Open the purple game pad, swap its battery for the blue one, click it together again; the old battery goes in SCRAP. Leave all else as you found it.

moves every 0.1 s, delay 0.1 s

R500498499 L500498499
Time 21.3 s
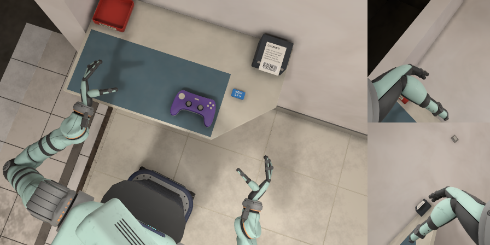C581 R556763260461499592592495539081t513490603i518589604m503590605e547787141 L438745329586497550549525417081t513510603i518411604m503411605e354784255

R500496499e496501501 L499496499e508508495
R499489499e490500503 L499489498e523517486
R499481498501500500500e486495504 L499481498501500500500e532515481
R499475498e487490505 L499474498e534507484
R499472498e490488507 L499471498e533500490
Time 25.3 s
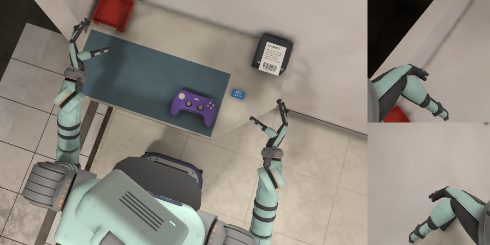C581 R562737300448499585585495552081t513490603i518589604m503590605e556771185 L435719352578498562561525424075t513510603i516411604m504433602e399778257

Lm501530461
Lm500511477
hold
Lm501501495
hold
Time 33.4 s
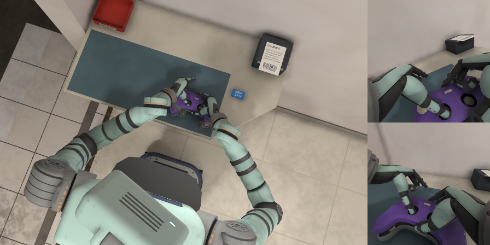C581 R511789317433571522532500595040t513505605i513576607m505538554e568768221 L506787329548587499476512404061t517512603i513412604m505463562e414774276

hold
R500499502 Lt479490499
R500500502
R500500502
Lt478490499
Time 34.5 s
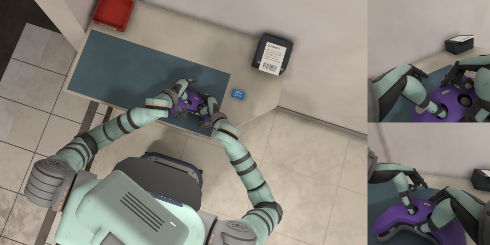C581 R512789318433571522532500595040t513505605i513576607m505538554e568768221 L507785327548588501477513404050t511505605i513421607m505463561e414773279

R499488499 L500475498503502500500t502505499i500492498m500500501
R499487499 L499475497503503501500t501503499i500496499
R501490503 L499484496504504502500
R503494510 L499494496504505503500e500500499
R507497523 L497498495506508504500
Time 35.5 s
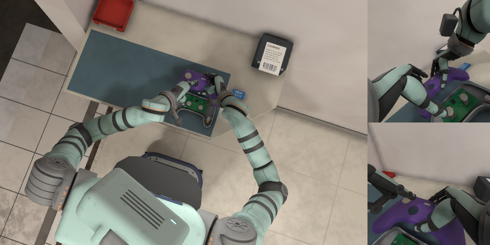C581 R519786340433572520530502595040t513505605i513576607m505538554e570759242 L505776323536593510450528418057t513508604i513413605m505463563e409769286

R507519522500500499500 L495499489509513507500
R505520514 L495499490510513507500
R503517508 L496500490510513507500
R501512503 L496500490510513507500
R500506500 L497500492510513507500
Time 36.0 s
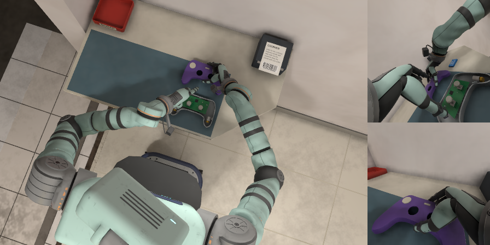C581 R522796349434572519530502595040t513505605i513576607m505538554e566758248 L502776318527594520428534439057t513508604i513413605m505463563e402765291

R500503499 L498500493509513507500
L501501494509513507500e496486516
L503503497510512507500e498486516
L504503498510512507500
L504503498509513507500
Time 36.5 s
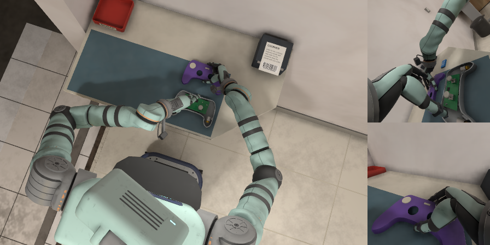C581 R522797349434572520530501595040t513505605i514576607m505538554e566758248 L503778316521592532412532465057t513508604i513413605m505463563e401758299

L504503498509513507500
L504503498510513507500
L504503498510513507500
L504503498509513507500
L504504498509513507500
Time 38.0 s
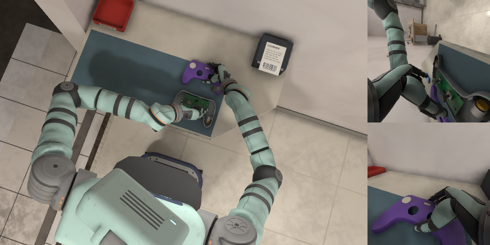C581 R522798349434572520530501595040t513505605i514576607m505538554e566758248 L509786314520577561405500531057t513508604i513413605m505463563e408744312

Rt503530495i501472498m500500499 L499505500500501500500t500494501i500503501
Rt501510500i500490501 L499511501500502500500t500492501i500505501
Rt500499500i500501500m500500501 L499514501499502500500
Rt500499500m500500501 L500514501499502500500t500495500i500504500
Rt500499500i500501500 L500511500t500496500i500503500
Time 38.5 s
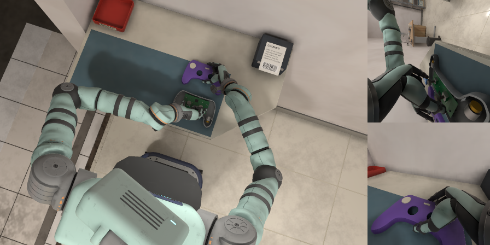C581 R523798350434572520530501595043t513503605i514578607m505538553e566758248 L509791315522577560406500534047t513501605i513418606m505463563e408745311

R499499499t500499500i500501500 L499506499t500496500i500504500
R499495499t500494500i500503499m500500501 L499502499t500496500i500504500
R499490498t500486497i499507498m500499505 Lt500496500
R501486495t500488498i499508497m500500505 L500499499i500503500
R503483492501500501500t500493499m500500505e511496494 Lt501496500i500504500
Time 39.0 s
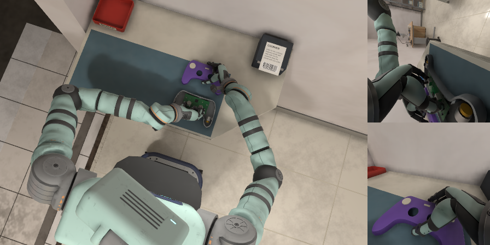C581 R522795349434573519530502595054t513493604i514582606m505537556e567758247 L509794315522577560406500535041t512497605i513423606m505463563e407746311

R505485486501501502500m500500504
R507490481501501503500i500504498m500499503 Lt501496500i500504500
R508492479501501503500m500499503
R509493478501500503500 Lt501491500i501508500m500500497
R509493477501500504500m500500501 Lt501486500i501513500
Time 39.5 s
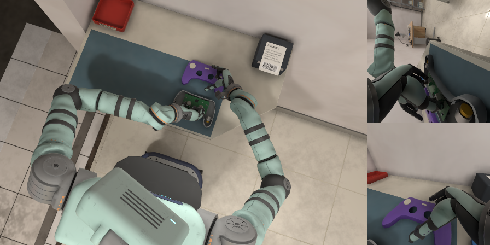C581 R526789341432569522532501595059t513489603i513585605m505536562e574758238 L509794315522577560406500535038t512495604i512425605m505463562e407746311

R509494477501501504500
R509494478501501503500 Lt502485499i501514499m500500497
R508493478502500503500
R508493478502500503500 L499497499m500500497
R508494478501501503500 L499494499m500500497
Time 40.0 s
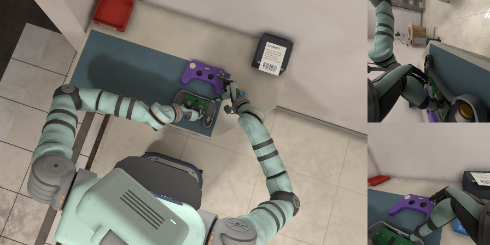C581 R531786329428564525533500595059t513489603i513585605m505537563e580758224 L509794315522577560406500535036t512494605i513427605m505463558e407746311

R508494479501501503500 L500490500
R507494481501500503500 L499488500
R505495485501500502500 L495490502500498500500t500486499i501514500m500500498
R503496490 L490493505500496500500
R501497495500500501500 L480493511500493500500
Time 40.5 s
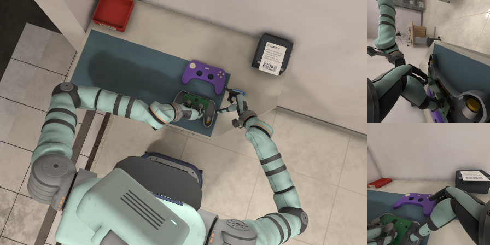C581 R536784319425561527534500594059t513489603i513585605m505537563e584756215 L508790316521577560405500533036t513494605i513426605m505463555e406744312

L470494517501489500500m500499498e476496498
L462496521501487500500e471496495
L459498524500485500500
L460501523500485500500
L464505520501487500500
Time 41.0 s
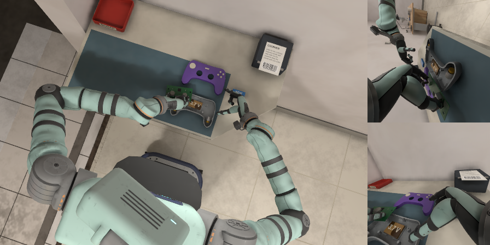C581 R536784319425560527534501594059t513489603i513585605m505537563e584755215 L490788327507577563401500510037t513494605i513426605m505462552e390743308

L474510515501490500500
L484515510500493500500
L491516505
L496513501
L499508499
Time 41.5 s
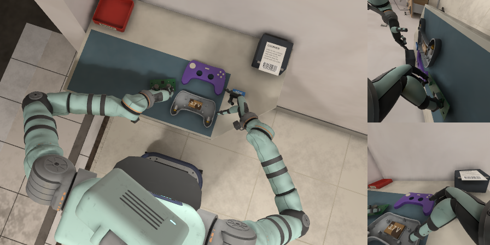C581 R536784319425560527534501594059t513489603i513585605m505537563e584755215 L479795333498577564400500497037t513494605i513426605m505462552e385746303

L500504499
L500501499
hold
hold
hold
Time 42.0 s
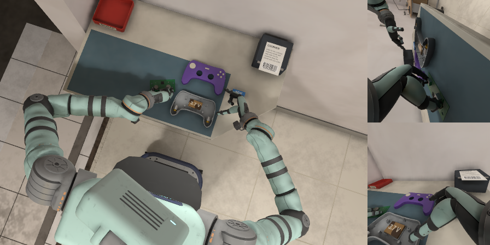C581 R536784318425560527534501594059t513489603i513585605m505537563e584755215 L479797333498577564400500497037t512494604i512426605m505462552e385746303

hold
hold
R500498498
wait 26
R497500499 Lt500491500i501509500
R493501499 Lt500498500i500502500
R489502498 Lt500501500i500499500
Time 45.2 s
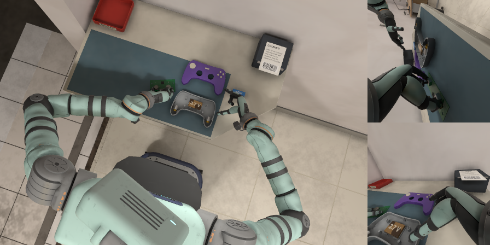C581 R535784318425560527534501594059t513489603i513585605m505537563e583756215 L479797333498577564400500497037t511494605i512426605m505462552e385746303

R485503497 Lt500501500i500498500
R483504496 L499496499t500502500i500498500
R482504496 L499492499t500502500i500498500
R482504496 L500486499500499500500t501508500i501494500m500501502
R482504496 L501482499499498499500t501508500i500493500m500500505
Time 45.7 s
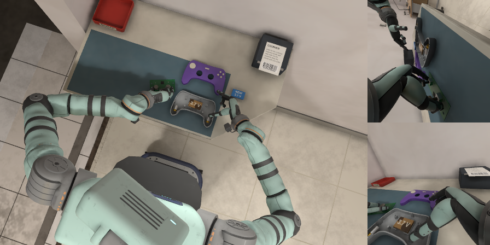C581 R527787317425560527534501594059t513489603i513585605m505537563e577762214 L479795333498577564400500497042t511497604i512423605m505462552e385745304

R483505496 L503480498498496498500i501495500m500500505
R484504497 L505480497497495497500t501503500i500498500m500500505
R488502498 L505484497497495498500m500500505e506497505
R492501498 L504489498497496498500
R496501498 L503494498m500501503
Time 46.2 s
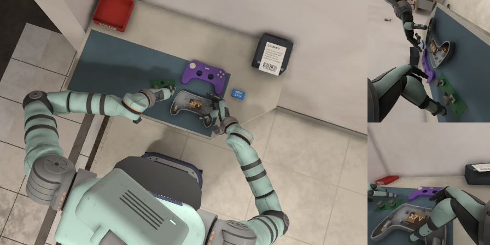C581 R519789316425560527534501594059t513489603i513585605m505537563e571767213 L481786332496580560401503489052t512505604i512417605m505463560e386744306

hold
hold
Lm500500501
hold
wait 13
R500507500501500500500t500504501i499500500 L501498499498497499500t500499500i500501500
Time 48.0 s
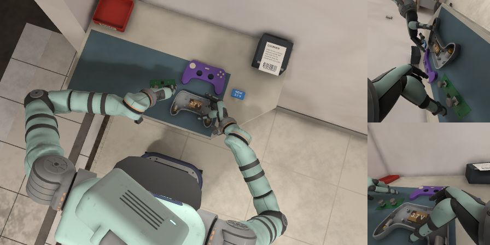C581 R518790315425560527534501594059t513489603i513585605m505537563e571767213 L481786332496581559401504488052t512505605i512417605m505464563e387744306

R500514500t500509501i500496500 L503498498497495497500t500493500i500506500
R500514499501500499500 L507498496495492495500t500488500i500512500
R500510499t500507501i500496500 L509497495492489494500t500489500i500511500
R500504499t500505500i500496500 L511496494491487493500t500489500i500511500
Rt500505500i500495500 L511496495491486493500t500489500i500511500
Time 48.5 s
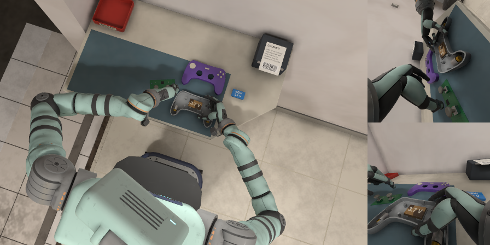C581 R518796315425560527534499594047t513499605i513580605m505536562e569768212 L485785330495588548405511471034t512493605i512429606m505464563e392750303

Rt499504500 L511497495491486493500t500498500i500502500
R500499500t499501500i500499500 L512497495491486492500t501489498i501511498m500500498
Rt499512501i500489501m500500499 L512497494490486492500t500499500i500503500m500499500
Rt501525499i501477499m500500497 L511497494490486492500t500497500m500500501
Rt501533497i502469497 L510497494491486492500t500495500i500506500m500500501
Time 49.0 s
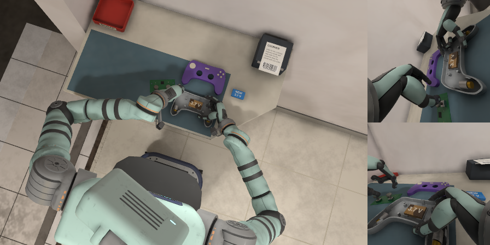C581 R519796316425561527534499594042t513502605i513577606m505537562e569768213 L492785327498596529419515444021t513485604i513438605m505463562e400758298

R499499499m500500497 L510497494491486493500t501482496i502518495m500500498e516512492
Rt501532496i502468496m500500497 L511497495491486493500t500499500i500499500m500500499
L511498495491486492500m500500501
Rm500500497 L512500494491486492500m500500501
L513502493491487492500m500500501
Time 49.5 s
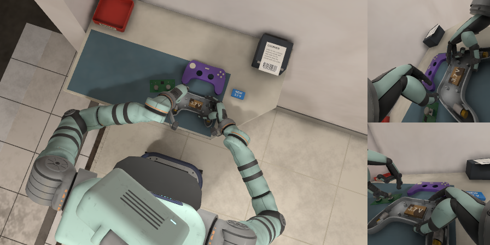C581 R518796315425561527534499594041t513503605i513577605m505537557e570768213 L499784324507599512439514422017t513481604i513439605m505463562e410765292

L514505493491487493500i500499500
Rm500500498 L515507493491486493500t500501500
L515507493491486492500
R499500500 L513506493492488493500e513503493
Rm500501498 L509505495494491495500e507498501
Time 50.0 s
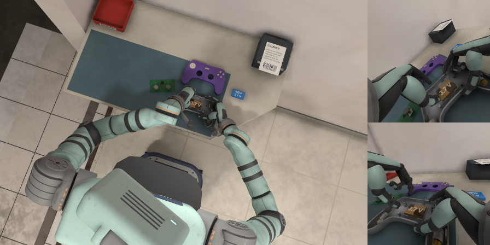C581 R518796315425560527534499594041t514503605i513577605m505537555e569768213 L507788319519598498462505408019t513483604i513438605m505463562e420770285

L505503497496494497500e504498503
L502501498498497498500e502499502
hold
hold
L499498500
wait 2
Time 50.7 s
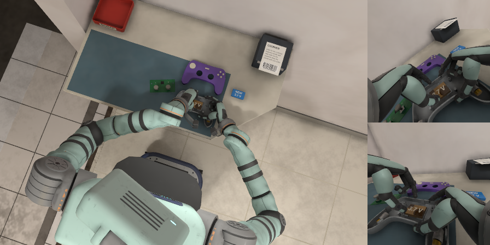C581 R519796316425560527534499594042t514503605i513577605m505538553e570768213 L509790319522597495468503405019t513483604i513438605m505463562e421769286

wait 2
L499503500
L499508500
L500511500500499500500
L500511500
L500509500
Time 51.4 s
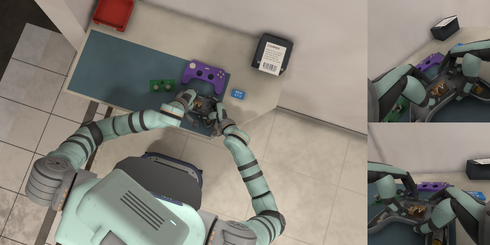C581 R518796316425560527534499594042t514503605i513577605m505538553e570768213 L509794319522597495468503405019t513483604i513438605m505463562e420770285

L499506500
L499504499
L499503499
L499503500t500503500i500498500
L499502500t500504500
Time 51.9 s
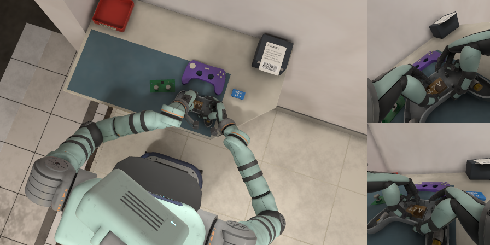C581 R518796315425560527534499594042t514503605i513577605m505538553e570768213 L509796319522597495468503405016t513480604i513440605m505463562e420770285

Lt499505500i499497500
Lt499505501
Lt500498500i500502500
Lt501484496i502515496m500500498
Lt503472490i504526490m500500497
Lt503469487i504530487
Lm500500497
Lt502470488m500500497
hold
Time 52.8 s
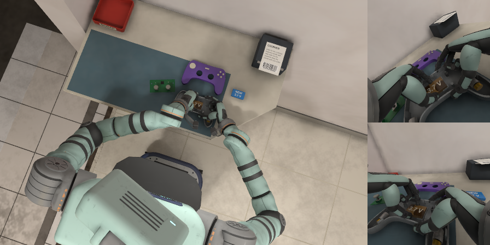C581 R519796315425561527534499594042t514503605i513577605m505538553e570768213 L509796319522597495468503405013t514478604i516442605m505463558e420770285

Lm500500497
hold
L500499500
L500497500t503470488m500500498
L499493500
L499489500e501498503
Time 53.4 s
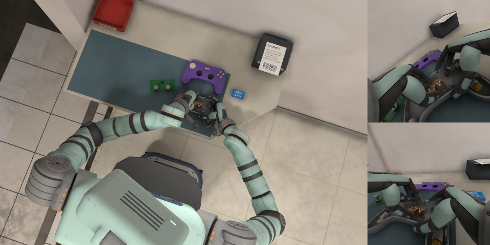C581 R519796316425560527534499594042t514503605i513577605m505538553e569768213 L509796319522597495468503405013t513478604i515442605m505463554e420770285

L500484499t504470487m500499498e500494510
L499482499e500492514
L499485499e501494509
L499488499e502497504
L499492499
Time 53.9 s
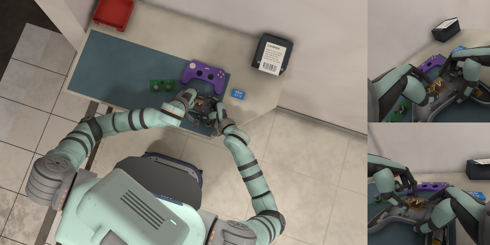C581 R519796316425560527534499594041t514503605i513577605m505538553e569768213 L509788319522597496468503405013t512478604i515442605m505462553e420767289

Lt506470487i502530487
hold
L499499500
Rt500523498i501475499
Rt500508500i500492500 L497496501
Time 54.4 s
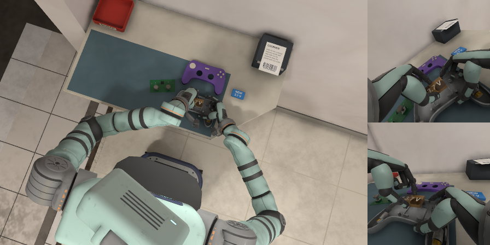C581 R519796316425560527534499594042t514503605i513577605m505538553e569768213 L509788319522597495468503405013t515478604i514442605m505462553e421767289

Rt500499500i500501500 L495492504501499500500
Rt500499500i500501500 L491489509501498500500
R499499499t500498500i500501500 L486488515501497500500
Rt500498500i500501500 L479488523502496500500
R499498499t499494500i500505500m500500501 L474489529503495501500
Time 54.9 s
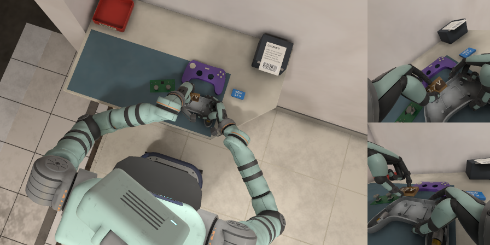C581 R519796316425561527534499594046t514500605i513580605m505538553e569768213 L503783326522597498472505404013t516478604i514442605m505462553e417766291

R499494499t499492499i500506499m500499505 L469491534503494501500e479492511
R500489500t499493499m500500505 L467493536503493500500e476490512
R504484502499500497500t499497500i500502500m500500505 L466494537504493500500
R509481503498500493500m500500505 L466494537504493501500
R515483506496500489500 L466495537503493501500
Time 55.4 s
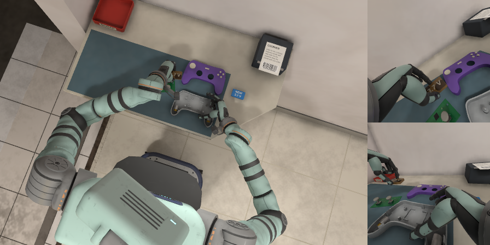C581 R521791316428565526534499594057t513492604i513587605m505537559e571766214 L486780347521598507485510402013t516478604i514442605m505462553e405761296

R521486509495500486500m500499503 L467495537503494501500
R523489510495500484500 L467495537503493500500t502470487e481487509
R524491510494499483500m500500501 L466496537504493500500
R524494511494499482500 L466498537504493501500
R524497511494500482500 L466499537503493501500
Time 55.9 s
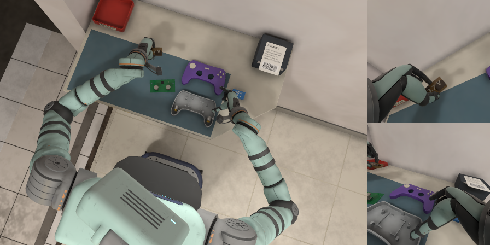C581 R534786322451585518533499594056t513493604i513586605m505536562e579759225 L467778368518597515497516401013t515478604i514442605m505462553e395755300

R525501510494500483500 L467500537503493500500
R525504510495500483500 L467501537504493500500
R523505510495500483500 L467501537504493501500e493487508
R521505509495500484500 L467502537504494501500
R516504506496500488500 L467502537504494501500
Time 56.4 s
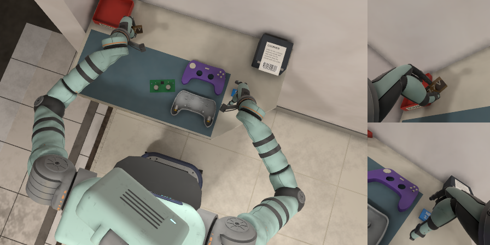C581 R548789328480598508532499595056t513493604i513586605m505537562e581753234 L449780390515596522509521403013t515478604i514442605m505462553e391749304

R510502504498500492500 L468502535503493501500
R504500501499500496500 L470503532503493500500
L473505529503494500500t501470487
L479505524503496501500
L484506518502497501500
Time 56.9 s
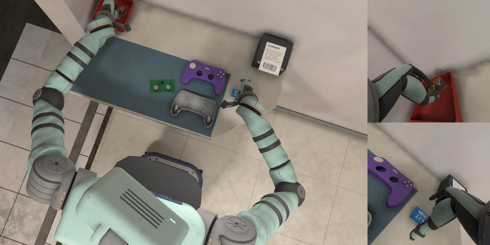C581 R551790329487599506532498595056t513493604i513586605m505537562e581752236 L433783408512595528519526405013t514478604i514442605m505462553e394744309

L490505511
L494502506501498500500
hold
L499499499
hold
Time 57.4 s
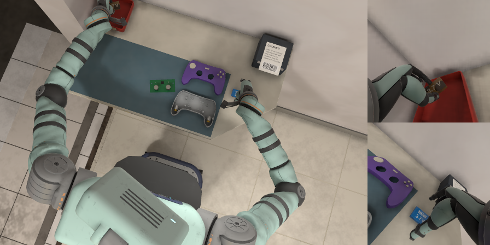C581 R551790329487599506532498595056t513493604i513586605m505537562e581752236 L430785411511595530522527406013t513478604i514442605m505462553e396743310

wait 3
L501498498
hold
L501498498
hold
hold
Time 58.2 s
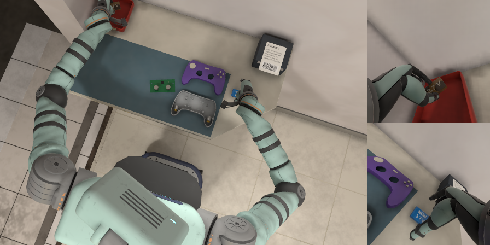C581 R551790329487599506532498595056t513493604i513586605m505537562e581752236 L430785411511595530522527406013t513478604i514442605m505462553e396743310

hold
R501501499t500506500i500493500 L499503498
R501504499t500512500i500488500 L499509498
R501507499t500512500i500488500 L500515499
R500509499t500511500i500488500 L500517499
R500508499t500505500i500494500 L501514499
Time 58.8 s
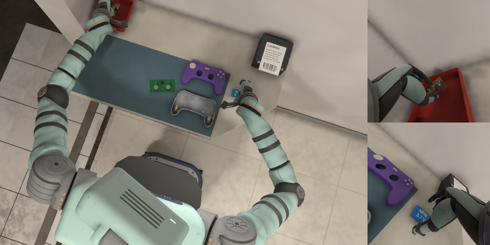C581 R552793329487599506532499595039t513504605i513574605m505537562e580753236 L430790411511595530522527406013t513478604i514442605m505462553e398745310

R500506499t500506500i500495500 L500510499
R500504499t500507500i500494500 L500506498
R500502499t500500499i500498500 L500503498
Rt500503500i500495500
Rt500499500i500502500 L500499499
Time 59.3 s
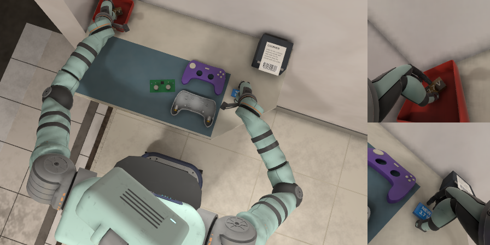C581 R552796329487599506532498595028t513511604i513566605m505537562e580754235 L430795411511595530522527406013t513478604i514442605m505462553e400746309

hold
hold
R499500499t500503500i500497500 Lt503477492i502523492
R499501499t500505500i500495500 Lt501492498i500508498
R500501499t500505500 Lt500501500i501500500
